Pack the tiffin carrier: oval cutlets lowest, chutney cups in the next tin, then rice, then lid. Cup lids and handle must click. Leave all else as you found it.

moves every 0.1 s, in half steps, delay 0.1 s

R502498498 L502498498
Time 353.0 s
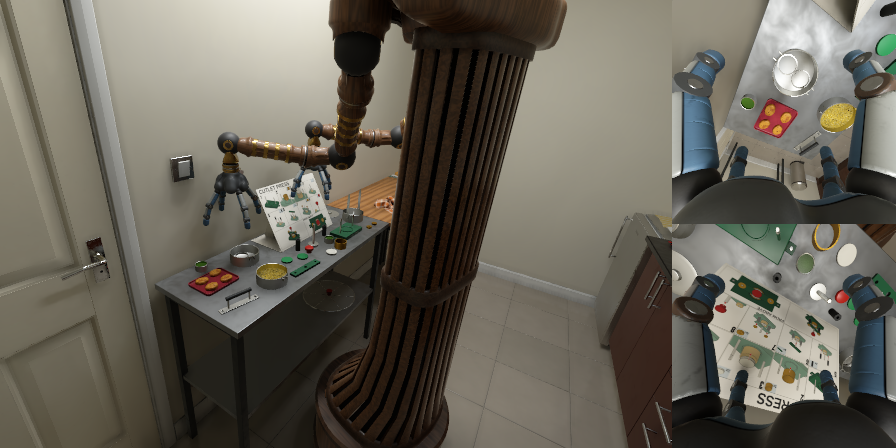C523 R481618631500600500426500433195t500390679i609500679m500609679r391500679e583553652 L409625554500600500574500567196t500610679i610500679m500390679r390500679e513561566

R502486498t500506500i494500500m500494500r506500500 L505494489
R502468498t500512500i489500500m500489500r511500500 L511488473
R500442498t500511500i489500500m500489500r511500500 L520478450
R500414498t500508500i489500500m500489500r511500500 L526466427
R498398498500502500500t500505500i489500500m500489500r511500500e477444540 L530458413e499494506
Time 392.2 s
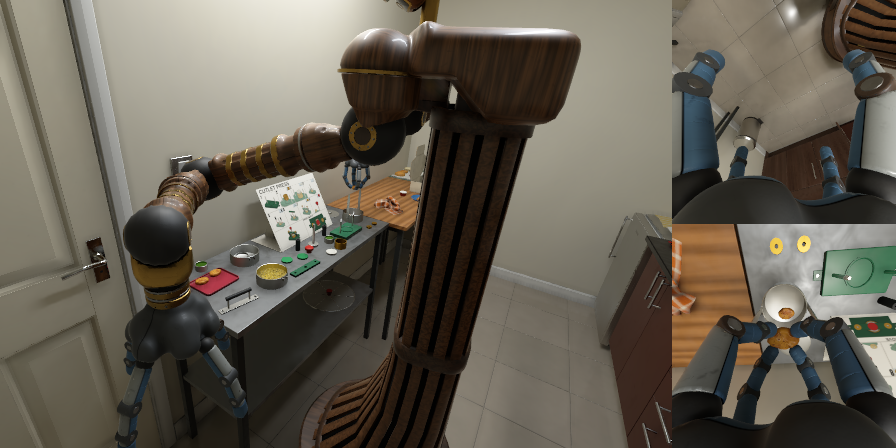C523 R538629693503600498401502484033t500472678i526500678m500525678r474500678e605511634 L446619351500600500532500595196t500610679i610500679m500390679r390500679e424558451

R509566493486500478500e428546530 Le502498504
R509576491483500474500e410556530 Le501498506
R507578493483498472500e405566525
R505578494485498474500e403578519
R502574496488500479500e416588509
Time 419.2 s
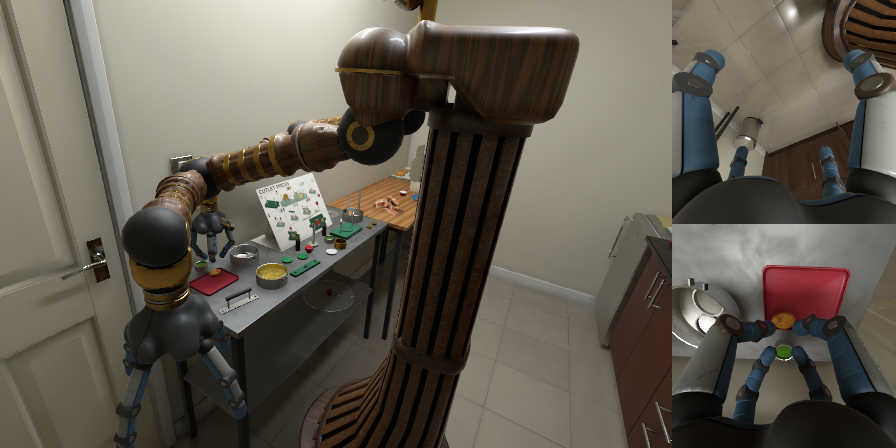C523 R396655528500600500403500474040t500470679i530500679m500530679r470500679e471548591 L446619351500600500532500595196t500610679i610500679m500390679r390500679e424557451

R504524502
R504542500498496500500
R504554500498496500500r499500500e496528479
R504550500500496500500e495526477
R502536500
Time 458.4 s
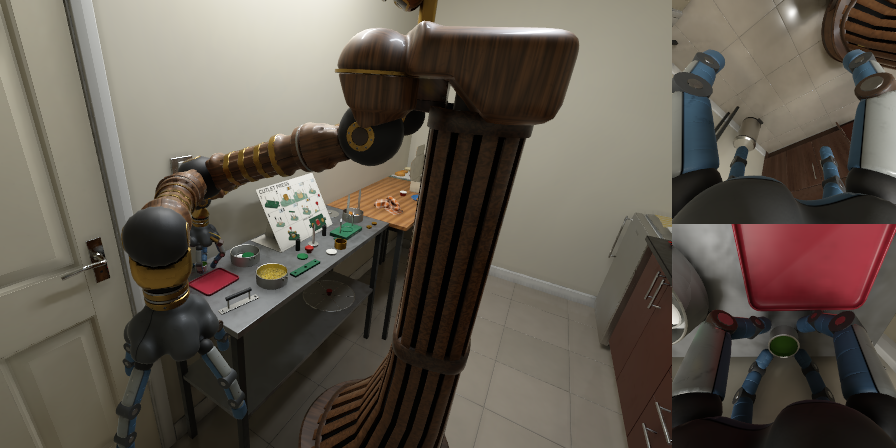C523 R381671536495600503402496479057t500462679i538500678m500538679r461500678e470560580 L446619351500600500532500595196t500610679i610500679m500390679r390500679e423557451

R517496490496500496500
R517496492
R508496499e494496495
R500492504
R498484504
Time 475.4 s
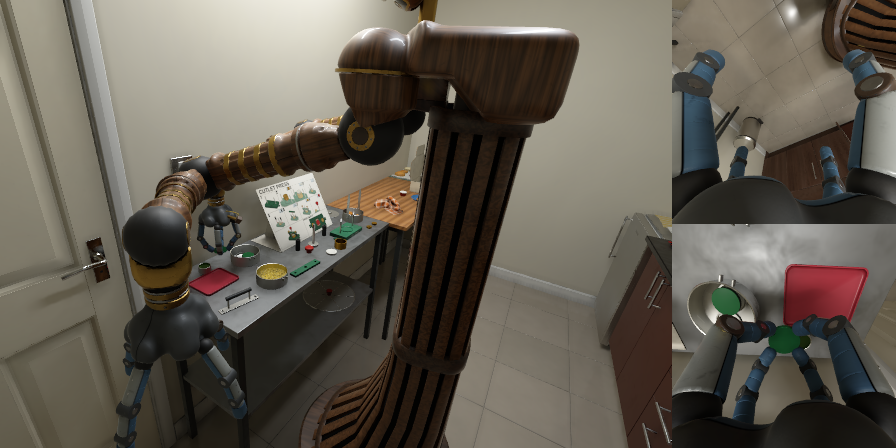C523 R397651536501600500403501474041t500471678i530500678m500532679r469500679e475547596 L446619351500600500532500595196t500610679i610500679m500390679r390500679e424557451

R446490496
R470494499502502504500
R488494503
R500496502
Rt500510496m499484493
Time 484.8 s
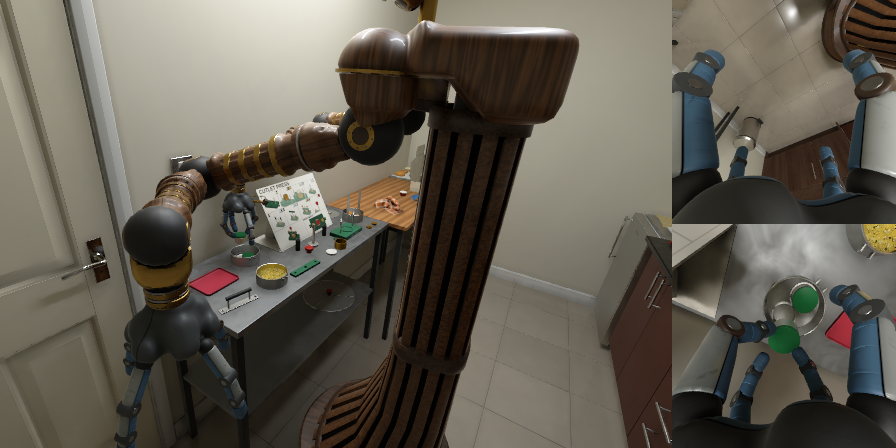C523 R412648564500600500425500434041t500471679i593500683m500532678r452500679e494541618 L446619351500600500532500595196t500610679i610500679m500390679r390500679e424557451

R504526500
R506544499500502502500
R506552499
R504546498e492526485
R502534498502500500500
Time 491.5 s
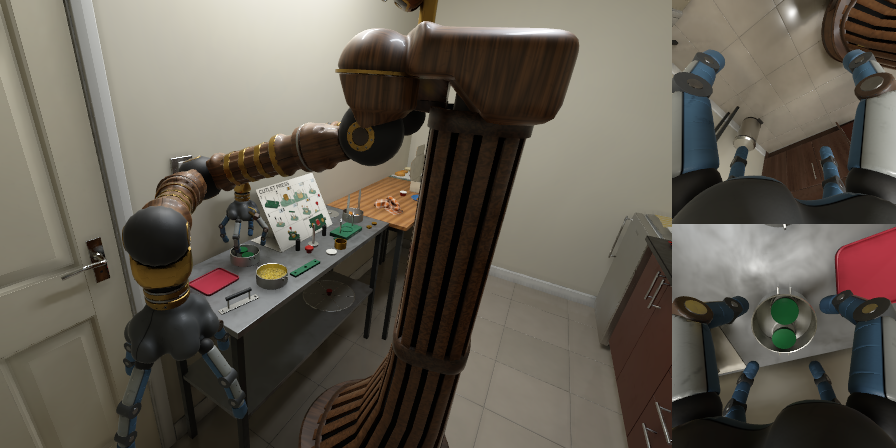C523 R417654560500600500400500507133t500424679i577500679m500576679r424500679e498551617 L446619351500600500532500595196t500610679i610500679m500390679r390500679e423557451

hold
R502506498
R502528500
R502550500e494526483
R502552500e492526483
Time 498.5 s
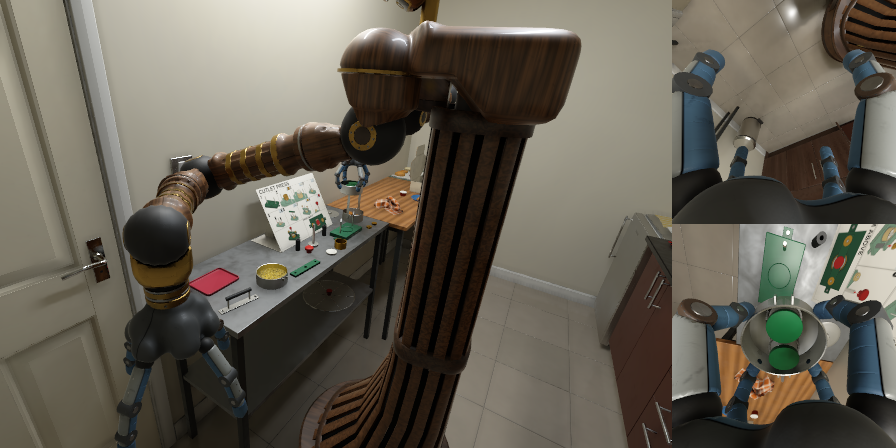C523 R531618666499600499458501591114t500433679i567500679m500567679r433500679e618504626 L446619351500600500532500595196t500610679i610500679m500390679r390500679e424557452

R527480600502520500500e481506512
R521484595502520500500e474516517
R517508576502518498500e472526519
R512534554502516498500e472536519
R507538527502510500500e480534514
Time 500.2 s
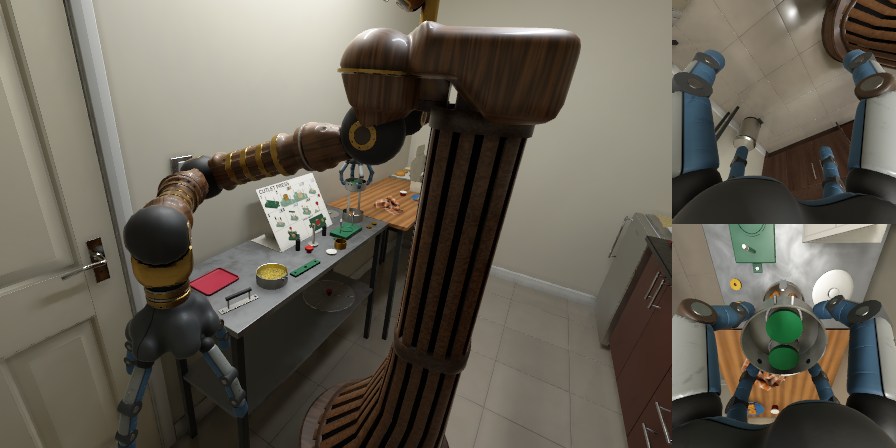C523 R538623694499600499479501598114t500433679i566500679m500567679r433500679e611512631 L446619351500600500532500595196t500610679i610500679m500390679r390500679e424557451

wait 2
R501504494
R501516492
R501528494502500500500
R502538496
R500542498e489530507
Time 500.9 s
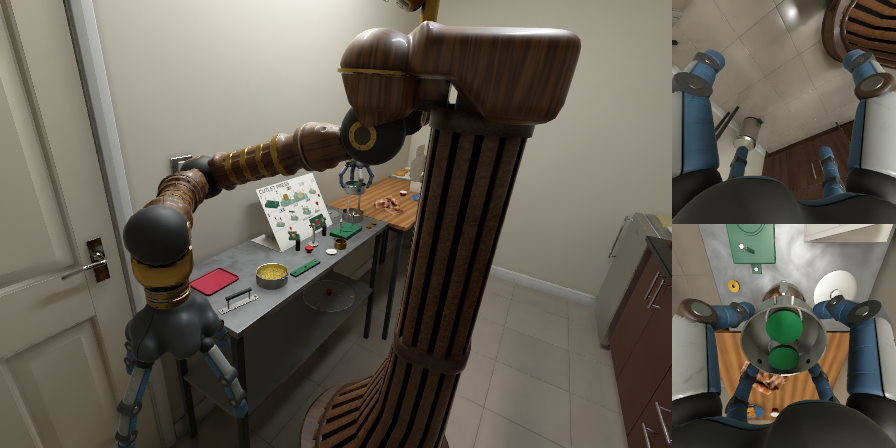C523 R538629693500600500479500598114t500433679i566500679m500567679r433500679e611514631 L446619351500600500532500595196t500610679i610500679m500390679r390500679e424557451

R500546498e485526508
R502550496
R500554496
R500560496
R502564498e479546506
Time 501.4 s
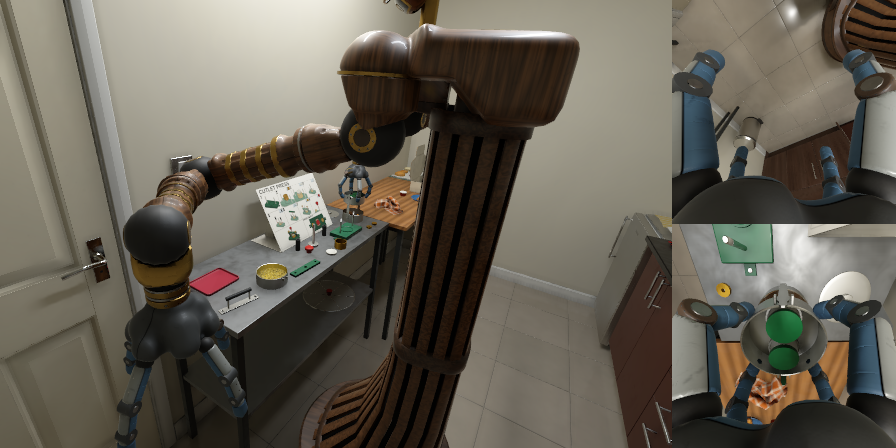C523 R537644693499600500479500598114t500433679i566500679m500567679r433500679e609523633 L446618351500600500532500595196t500610679i610500679m500390679r390500679e423557451

R502554498e479536506
R502540496
R500526496
R500512498
hold
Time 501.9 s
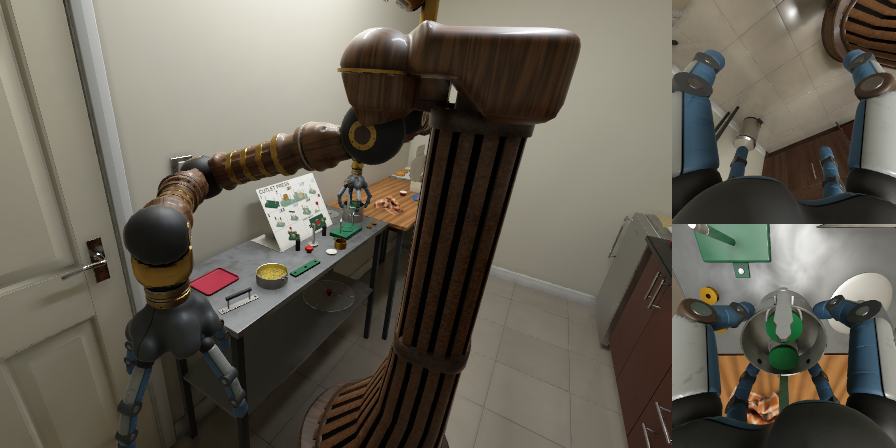C523 R538657693499600500479500598114t500433679i566500679m500567679r433500679e605533633 L446619351500600500532500595196t500610679i610500679m500390679r390500679e424557451

R500498496
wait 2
R502500498t500506499i490499498m500491499r509499499
Rt500502500i497500500m500497500r503500500
Rt500499500i501500500m500501500r499500500
Rt500499500i501500500m500501500r499500500
Rt500498500i502500500m500502500r498500500
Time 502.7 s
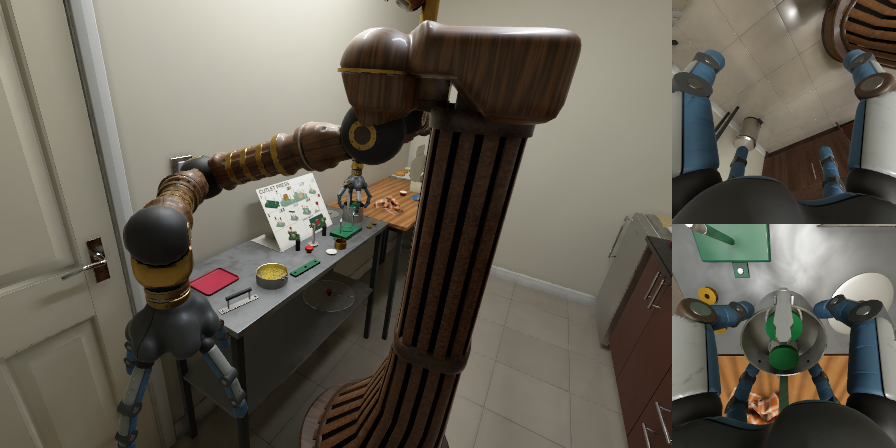C523 R538657693500600500479500598117t500432679i568500679m500568679r432500679e605534633 L446619351500600500532500595196t500610679i610500679m500390679r390500679e424557452

Rt500498500i502500500m500502500r498500500
Rt500495500i506500500m500506500r495500500
Rt500494500i506500500m500506500r494500500
Rm500505500
hold
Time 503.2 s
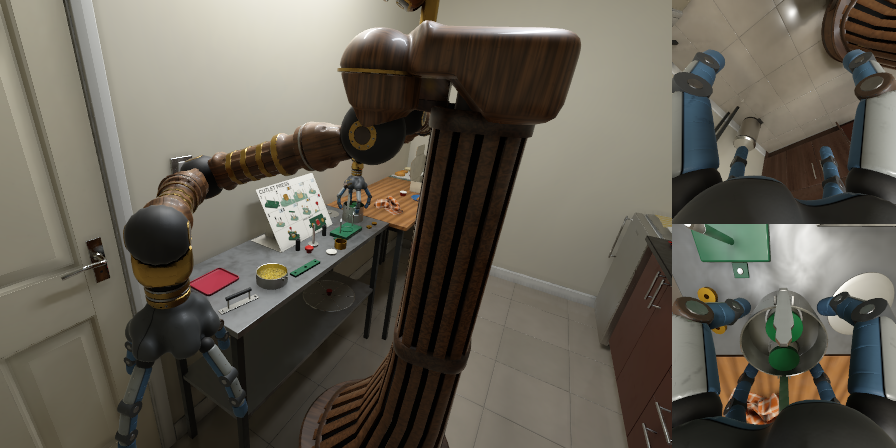C523 R538658693499600500479500598130t500425679i574500679m500575679r425500679e605534633 L446619351500600500532500595196t500610679i610500679m500390679r390500679e424557451

hold
hold
R500478496
R500454496
R502426496e510452501
R501406492e510438501
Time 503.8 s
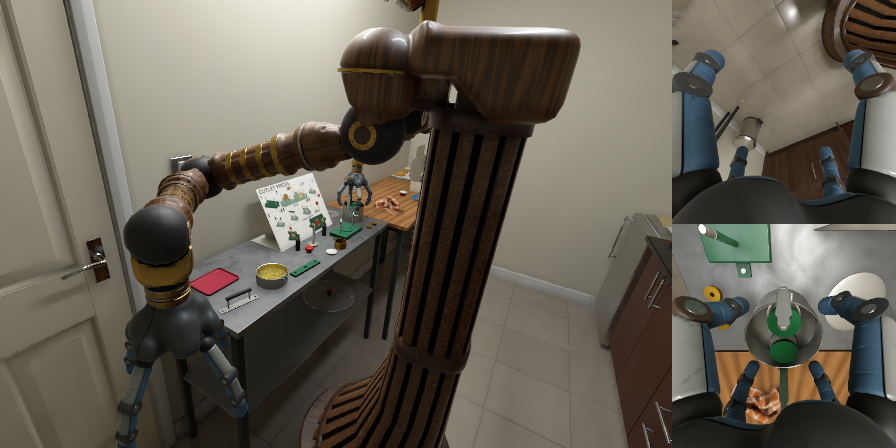C523 R538649693499600500479500598131t500425679i575500679m500575679r425500679e607527633 L446619352500600500532500595196t500610679i610500679m500390679r390500679e424557451

R497398477500492500500e519434494 Le504506504
R493406459500484500500e521440490 Le504510504
R486434432498480500500e521454488
R478460411498478500500e519462488
R475488399498476500500e513478491
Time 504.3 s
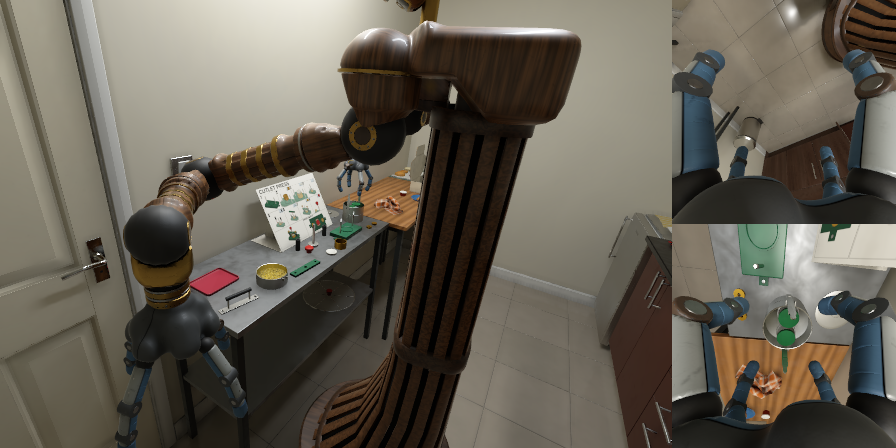C523 R535629682500600501467499594131t500425679i575500679m500575679r425500679e613513630 L446619351500600500532500595196t500610679i610500679m500390679r390500679e424558451

R474504396498476500500e504488496
R470514396498474500500e498498502
R467514398498476500500e491502505
R465514399498476502500e485504508
R463512399498476502500
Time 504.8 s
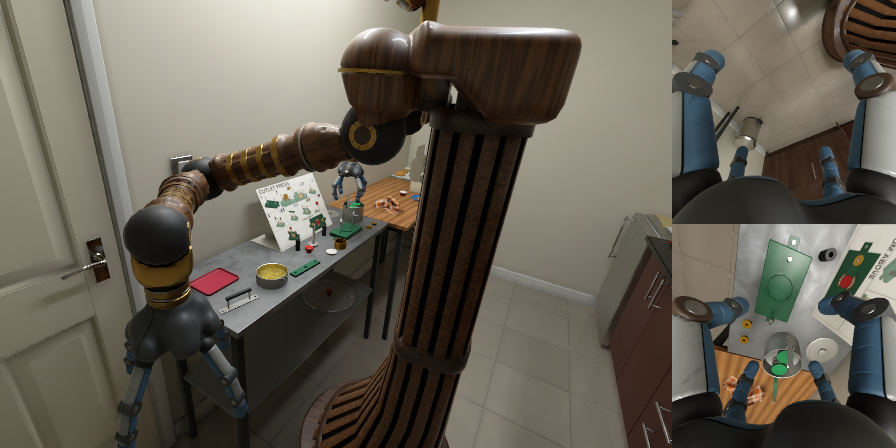C523 R525631651500600500444499583131t500425679i575500679m500575679r425500679e614509629 L446619351500600500532500595196t500610679i610500679m500390679r390500679e424558452

R459512401500476500500
R457516402500476500500e457518521
R455512404498476500500e453518523
R455512404498476500500e445524524
R455512404500476500500e439524525
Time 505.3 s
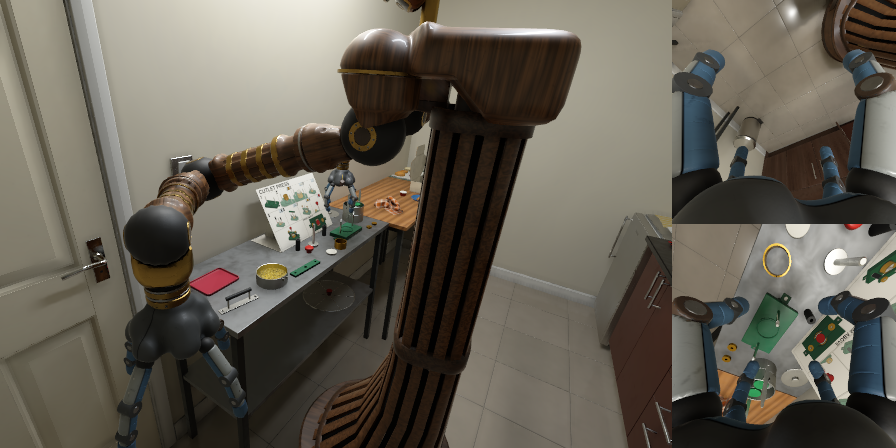C523 R513635624500600500426500567131t500425679i575500679m500575679r425500679e604514635 L446619351500600500532500595196t500610679i610500679m500390679r390500679e424558452

R457512404500476500500e437528525
R457514404498476500500e431532524
R455514404498476500500
R455514404500476500500
R452512406500476502500
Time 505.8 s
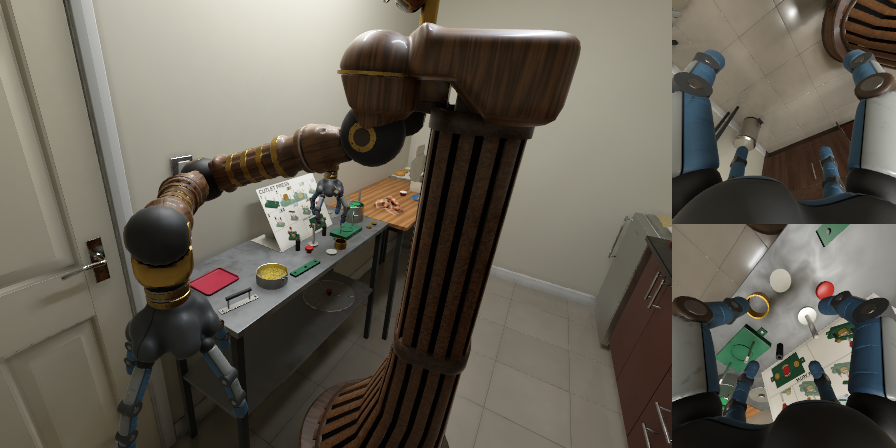C523 R501639601500600500413500550131t500425679i575500679m500575679r425500679e588521640 L446619351500600500532500595196t500610679i610500679m500390679r390500679e424558452

R455512404500476500500e404540513
R455512402500476500500e391542506
R455512404500478500500e389544499
R452514406500476500500e388546493
R450514406500476500500e383542487
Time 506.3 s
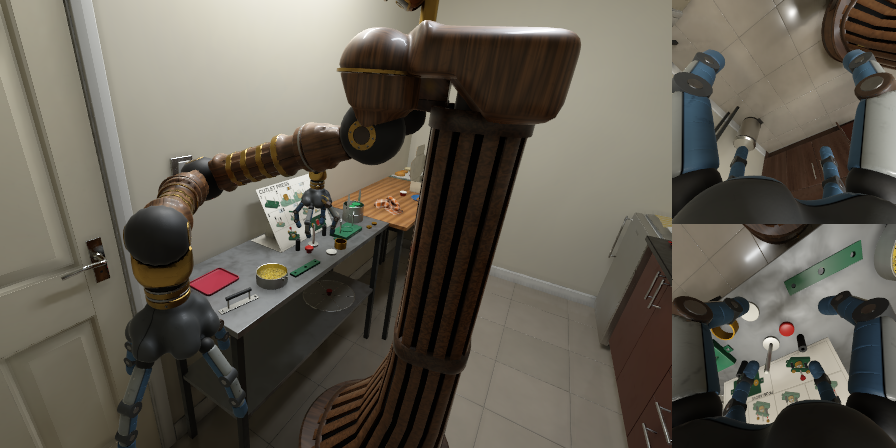C523 R487644572500600501404500527131t500425679i575500679m500575679r425500679e554535641 L446619351500600500532500595196t500610679i610500679m500390679r390500679e424558452

R450512408500476500500e382538478
R448512410498476502500e387538469
R446514409498476502500e387534463
R444514411500476500500
R443512413500476500500
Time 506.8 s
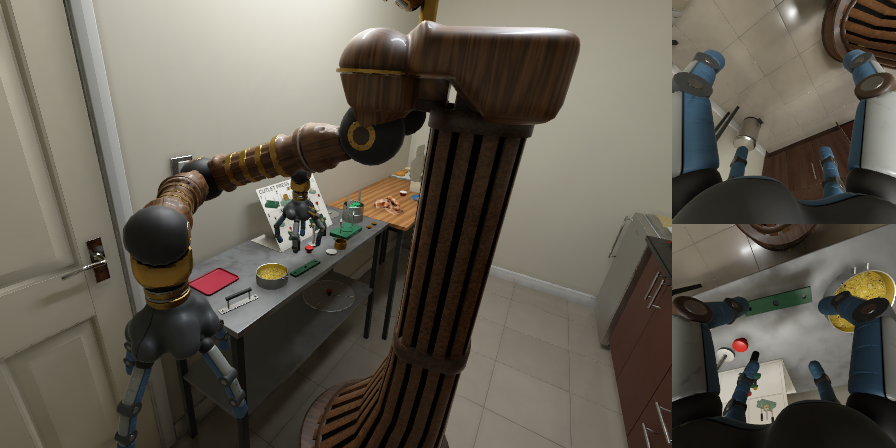C523 R473648549500600500400500506131t500425679i575500679m500575679r425500679e528544635 L446619351500600500532500595196t500610679i610500679m500390679r390500679e424558452

R441512415500476502500
R439512419500476502500e404522441
R444512425500478502500e414514442
R453510436500482502500e431510450
R467506456498488502500e454506463
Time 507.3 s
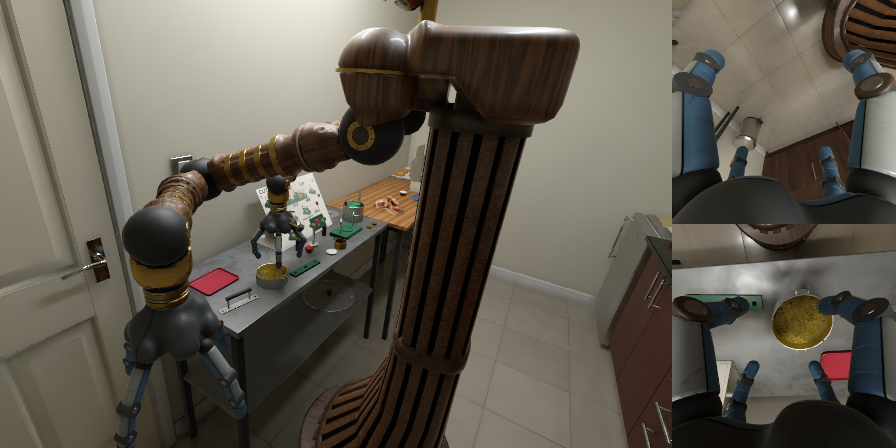C523 R456651527500600501401500483131t500425679i575500679m500575679r425500679e500550619 L446619351500600500532500595196t500610679i610500679m500390679r390500679e424558452

R481504474498492502500e476506479
R493500489
hold
hold
R502500500500500500500
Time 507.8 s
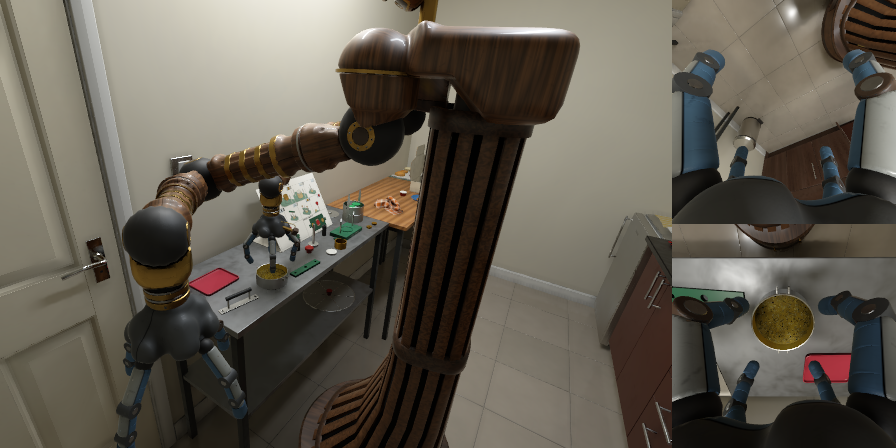C523 R452652522500600500402500479131t500425679i575500679m500575679r425500679e493552613 L446619351500600500532500595196t500610679i610500679m500390679r390500679e424558451

hold
R502498500
hold
hold
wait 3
R504500502
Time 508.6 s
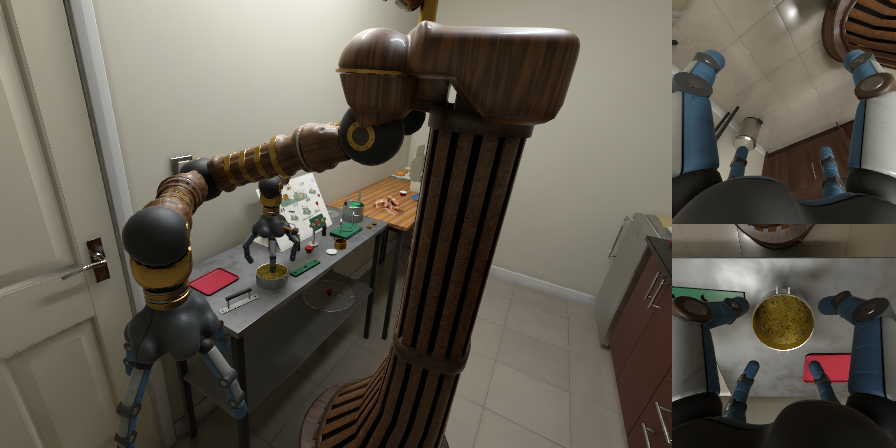C523 R452652522500600500402500479131t500425679i575500679m500575679r425500679e493552613 L446619351500600500532500595196t500610679i610500679m500390679r390500679e424558451

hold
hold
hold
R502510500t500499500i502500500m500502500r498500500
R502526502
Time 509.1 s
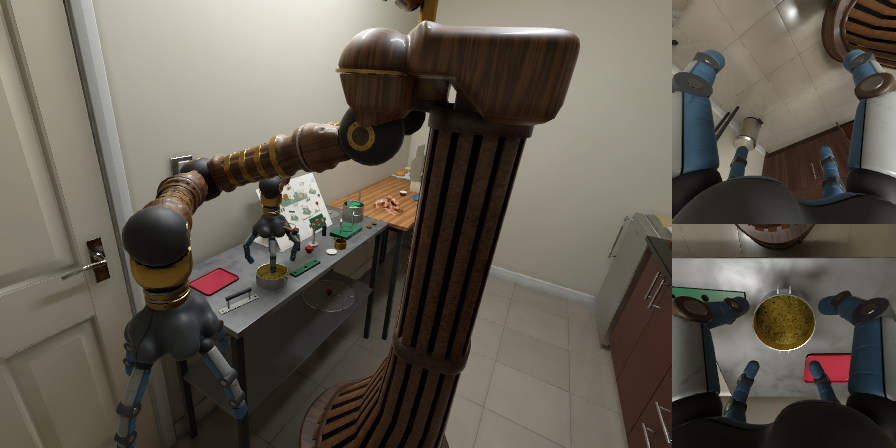C523 R452653522500600500402500479131t500424679i575500679m500575679r425500679e493552613 L446619351500600500532500595196t500610679i610500679m500390679r390500679e424558451

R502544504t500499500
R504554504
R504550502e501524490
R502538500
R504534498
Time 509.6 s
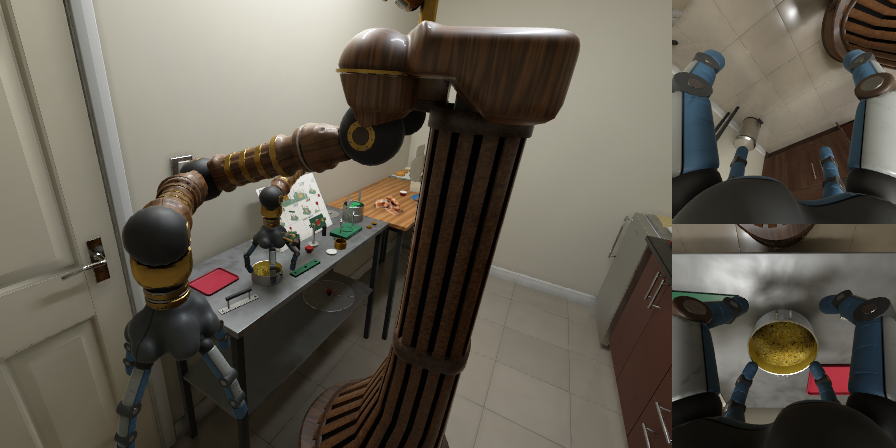C523 R452663523499600502402499479134t500424679i576500679m500577678r423499677e494557611 L446619351500600500532500595196t500610679i610500679m500390679r390500679e424558451

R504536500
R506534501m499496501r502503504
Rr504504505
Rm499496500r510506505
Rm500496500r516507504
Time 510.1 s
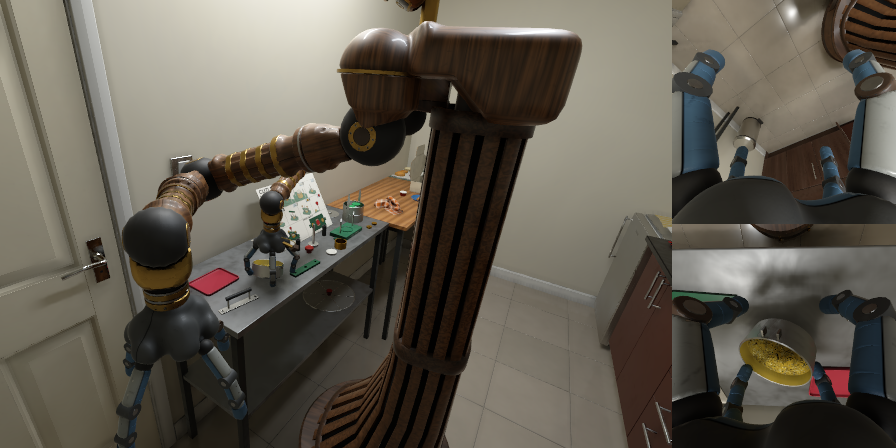C523 R452667524498600507402499480135t500424679i576500679m500578679r410495677e491559608 L446619351500600500532500595196t500610679i610500679m500390679r390500679e424558452

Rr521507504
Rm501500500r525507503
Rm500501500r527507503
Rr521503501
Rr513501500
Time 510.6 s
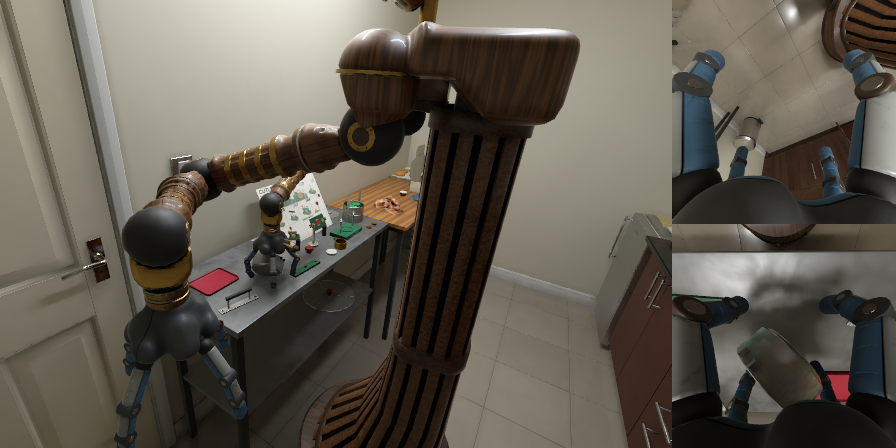C523 R452668523499600503402500479132t500424679i576500679m500576679r428504681e493560609 L446619351500600500532500595196t500610679i610500679m500390679r390500679e424558452

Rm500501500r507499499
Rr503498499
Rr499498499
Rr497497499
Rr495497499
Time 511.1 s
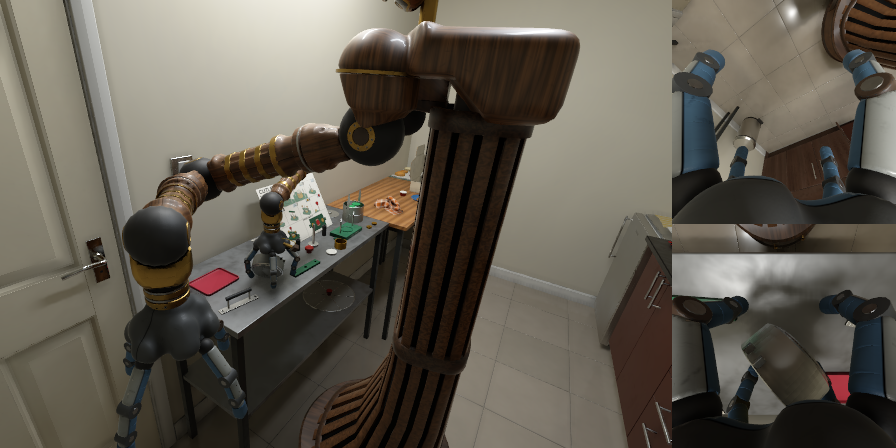C523 R452669523500600501402500479133t500423679i576500679m500576679r434503679e494560610 L446619351500600500532500595196t500610679i610500679m500390679r390500679e424558451

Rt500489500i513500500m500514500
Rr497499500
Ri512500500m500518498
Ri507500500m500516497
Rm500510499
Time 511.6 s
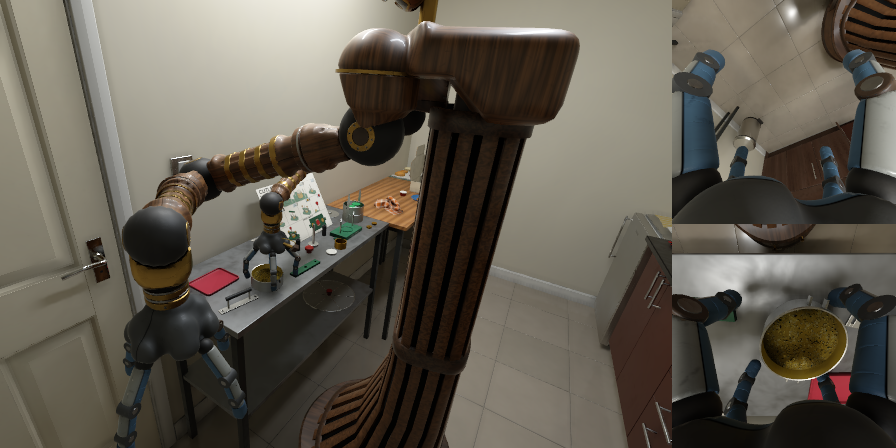C523 R453669523500600500402500479161t500413679i590500679m500594678r429500679e494560610 L446619351500600500532500595196t500610679i610500679m500390679r390500679e424558451

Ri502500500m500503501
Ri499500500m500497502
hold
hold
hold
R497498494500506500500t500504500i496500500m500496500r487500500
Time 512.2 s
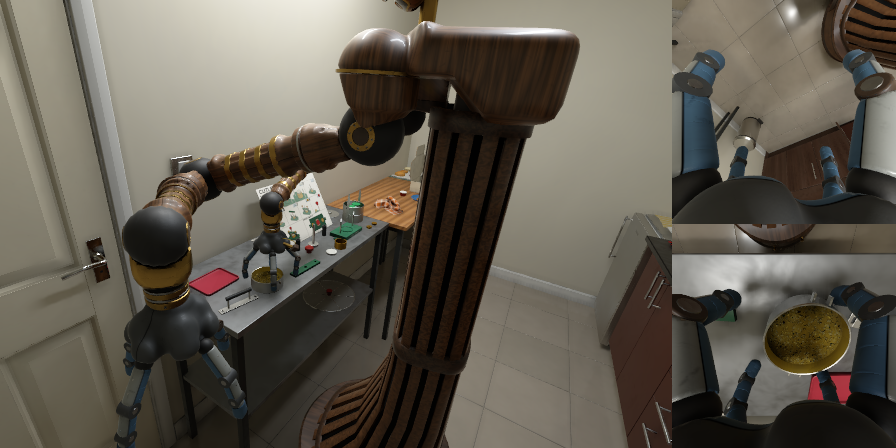C523 R453669523500600500402500479166t500413679i592500679m500598679r429500679e494560610 L446619351500600500532500595196t500610679i610500679m500390679r390500679e424558451

R494498485500514500500m500490500
R491500475500520500500t500503500i495500500m500489500
R487500470500522500500i495500500m500490500
R488498479500518500500i495500500m500495500
R495500487500512500500i497500500r503500500
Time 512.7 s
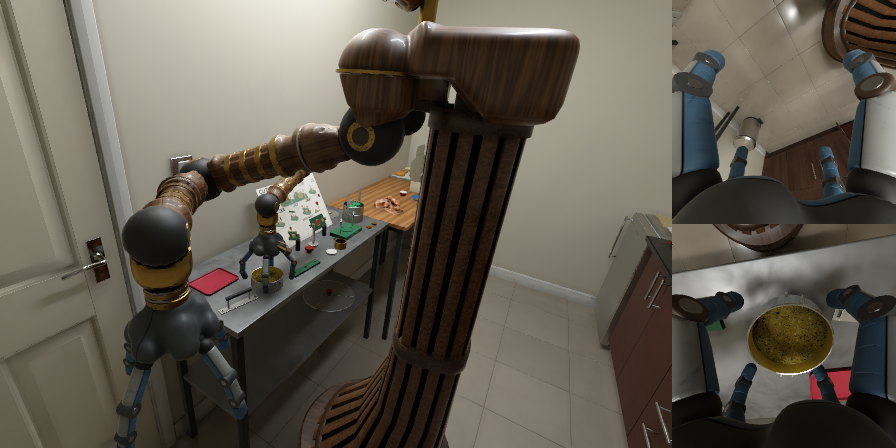C523 R449669517500600500400500494150t500416679i586500679m500586679r417500679e493565606 L446619351500600500532500595196t500610679i610500679m500390679r390500679e424558451

R499500494500506502500t500507500i489500500m500490500r512500500
Rt500499500i497500500m500497500r502500500
Rt500498500i502500500m500501500r496500500
hold
hold
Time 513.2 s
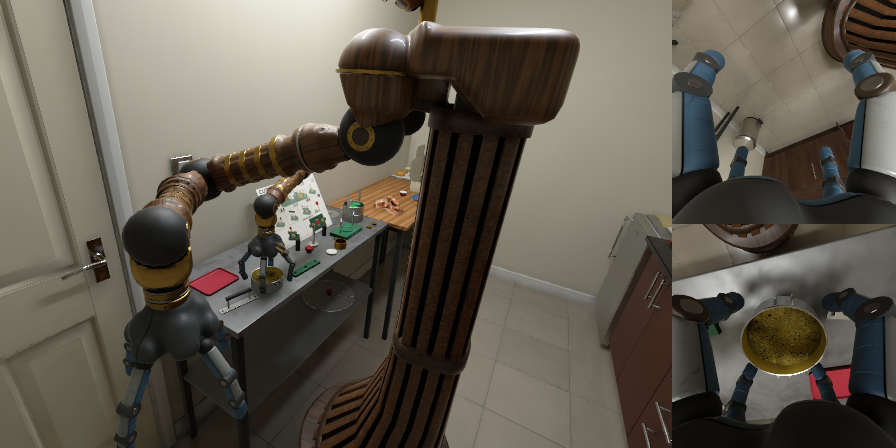C523 R449669516500600500400500498146t500417679i582500679m500582679r419500679e492566605 L446619351500600500532500595196t500610679i610500679m500390679r390500679e424558451

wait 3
Rt500506500i495500500m500496500r505500500
hold
Rt500505500i495500500m500495500r505500500
Ri495500500m500495500r505500500
Ri495500500m500495500r505500500
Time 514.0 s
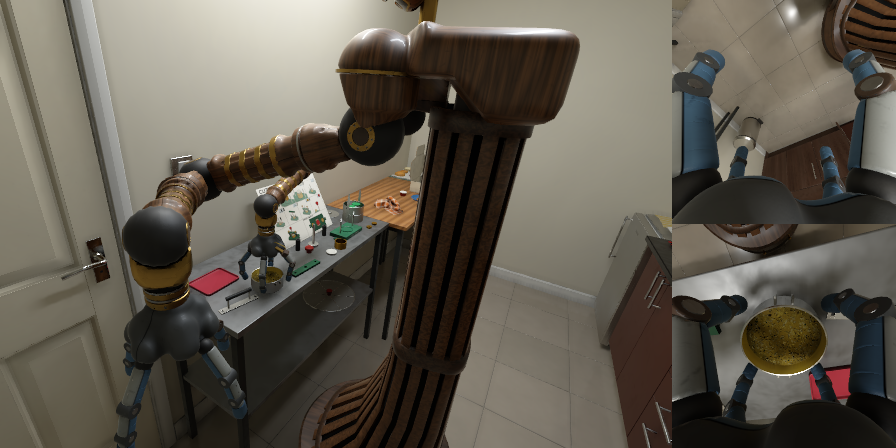C523 R449669516500600500400500498137t500422679i579500679m500579679r422500679e493566605 L446619351500600500532500595196t500610679i610500679m500390679r390500679e424558451

Rt500501500i495500500m500495500r505500500
Rt500502500i495500500m500495500r505500500
Rt500504500i495500500m500495500r505500500
Rt500505500i495500500m500495500r505500500
Rt500505500i495500500m500495500r505500500
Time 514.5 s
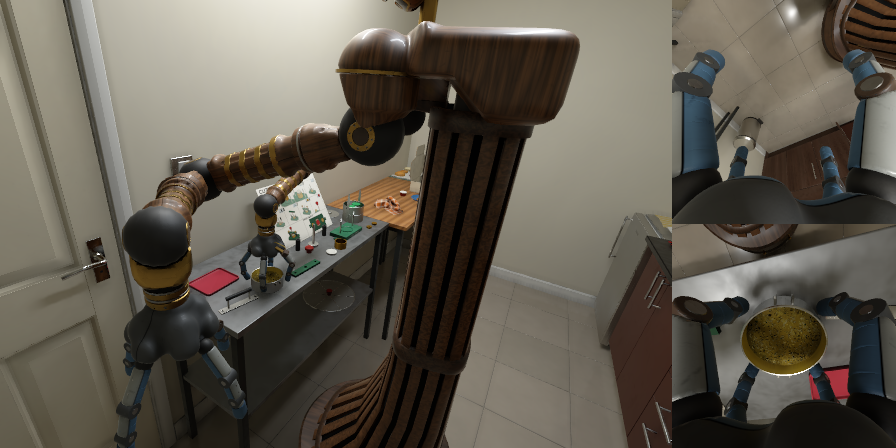C523 R449669516500600500400500498125t500426679i570500679m500571679r430500679e493566605 L446619351500600500532500595196t500610679i610500679m500390679r390500679e424558451

Rt500505500i495500500m500495500r505500500
Rt500505500i495500500m500495500r505500500
Rt500505500i500501500m500499500r500499500
Rt500505500
Rt500502500i496500500m500496500r504500500
Rt500504499i490500499m500490499r510500499
Rt500508499i486499498m500485498r515500498
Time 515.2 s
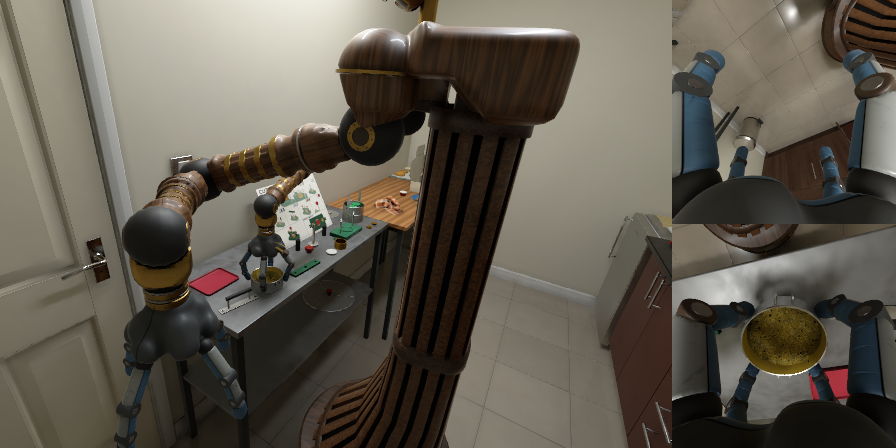C523 R449669516500600500400500498115t500433679i568500679m500568679r433500679e493566605 L446619351500600500532500595196t500610679i610500679m500390679r390500679e424558451

Ri486500498
Rt500508499r513501498
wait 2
R502490500e494488501
R502480500
R502468500
R504460500
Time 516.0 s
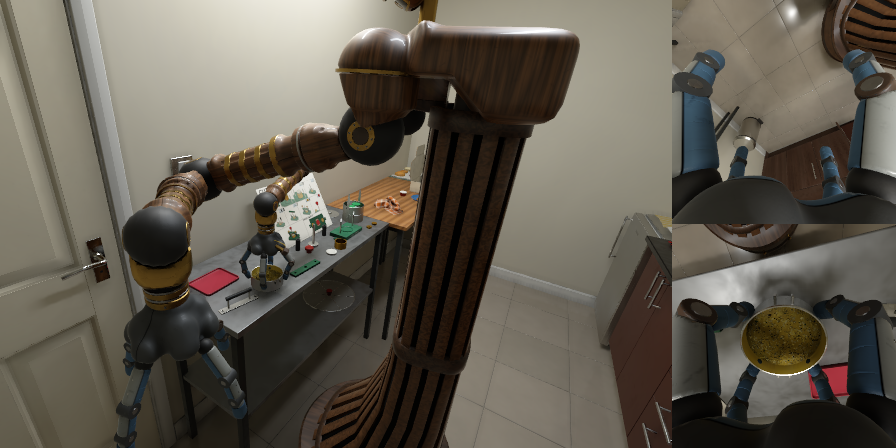C523 R449666516500600500400500498114t500433679i567500679m500566679r434500679e492564605 L446619351500600500532500595196t500610679i610500679m500390679r390500679e424558451

R504464500
R502474500
hold
hold
R502498500
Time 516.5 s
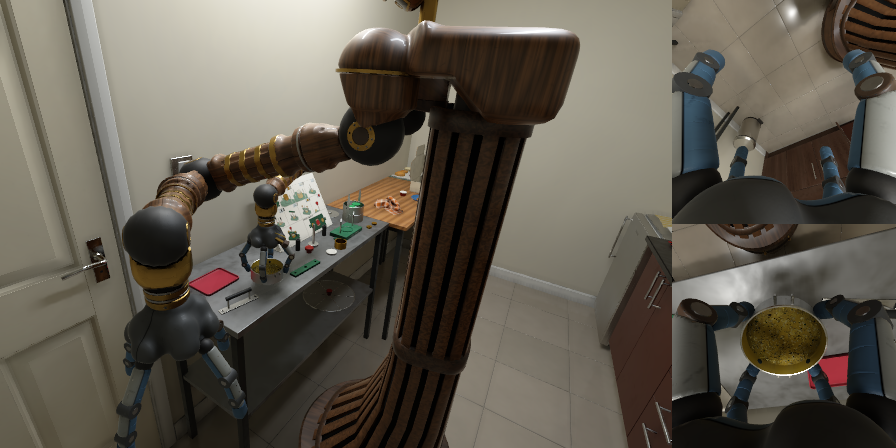C523 R449660516500600500400500498114t500433679i567500679m500566679r434500679e492562607 L446619351500600500532500595196t500610679i610500679m500390679r390500679e424558451

hold
R504494500
R507480505500502500500
R515464514500504500500r513502498
R538462539500510500500e534478540
R563470564500516500500e564478560
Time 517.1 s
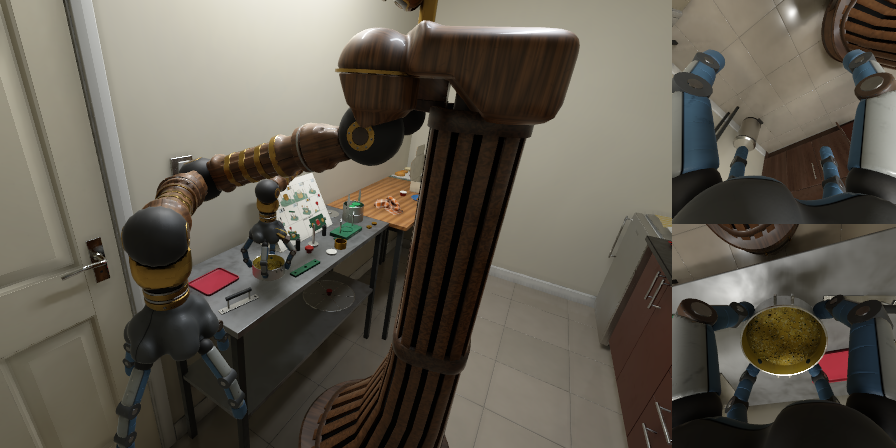C523 R453654520500600500400500502114t500433679i567500679m500566679r434500679e495559612 L446619351500600500532500595196t500610679i610500679m500390679r390500679e424558451

R576476577500520500500e585482568
R578478577500522500500e591482565
R574478579500520498500e596476561
R569478580500520498500e600472556
R567480582500520498500e605466552
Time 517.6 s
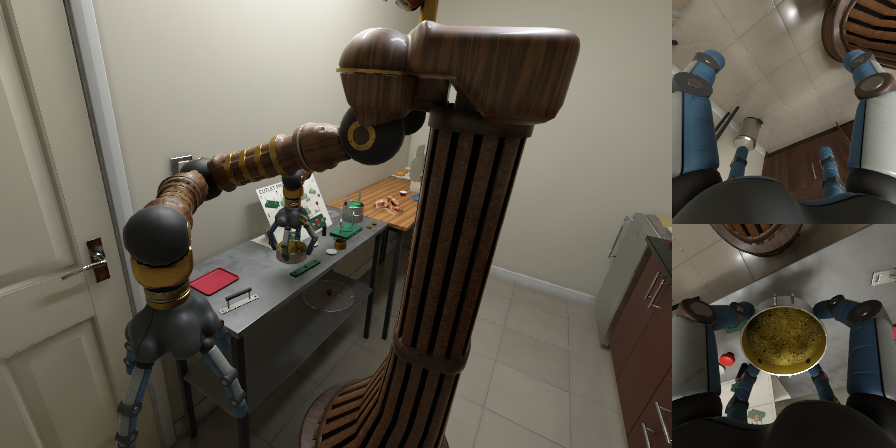C523 R471649540499600500402499520114t500433679i567500679m500566679r434500679e517554627 L446619351500600500532500595196t500610679i610500679m500390679r390500679e424558451

R563478586500520498500e609460547
R558478589500520498500e612456539
R554478591500520498500e609452531
R552478592502522498500e608448524
R550478592502522500500e607448514
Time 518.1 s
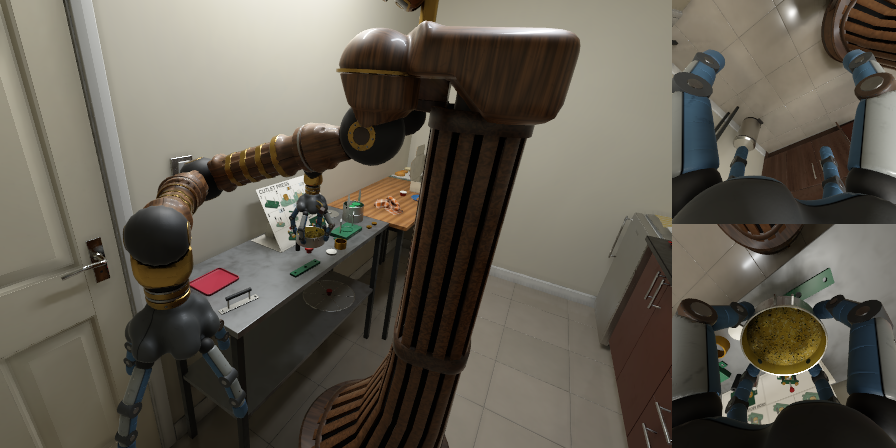C523 R488643568500600499409500541114t500433679i567500679m500566679r434500679e556540641 L446619351500600500532500595196t500610679i610500679m500390679r390500679e424558451

R550478594502520500500e604446506
R548478592500520498500e604448502
R548476592500520498500e595452493
R548476592502520498500e590448490
R548478592502520500500e586448484 Le502500504
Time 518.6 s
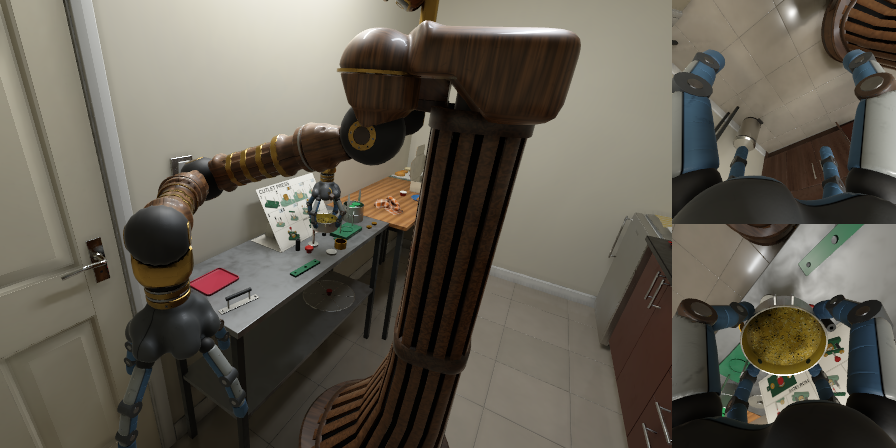C523 R501638592500600499417501556114t500433679i567500679m500566679r434500679e581528641 L446619351500600500532500595196t500610679i610500679m500390679r390500679e424558452

R550478592500520500500e581454479
R550476592502520500500e575456476
R548476592502522500500e563460477 Le502500504
R548478592502522498500e557468476
R548476592502520500500e549468475
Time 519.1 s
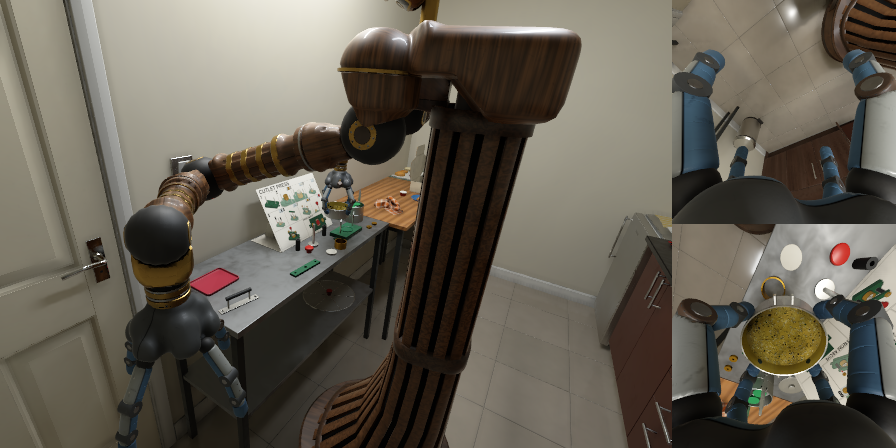C523 R515632621500600500432500573114t500433679i567500679m500566679r434500679e607514633 L446619351500600500532500595196t500610679i610500679m500390679r390500679e424558452

R548476592500520500500e530448481
R548476592500520500500e516436486
R546478594502520500500e512458487
R541476595502520498500e517480488
R537476597502520500500i487502498m498487498r513502498e513494491
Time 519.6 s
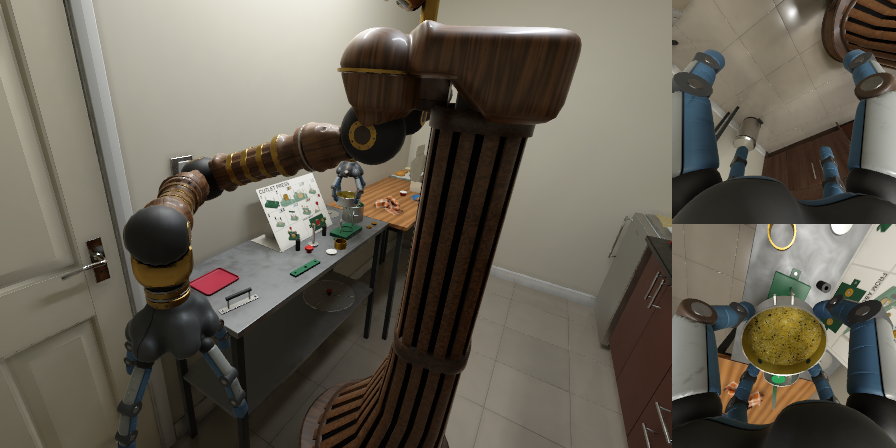C523 R527627645500600499446501584114t500433679i567500679m500566679r434500679e614503629 L446619351500600500532500595196t500610679i610500679m500390679r390500679e424558452

R533476598502520500500e504498496
R529476600502520500500e494502503
R525476599502520500500e489506507
R521476601502520498500e478510514
R517478599502520498500e472510517
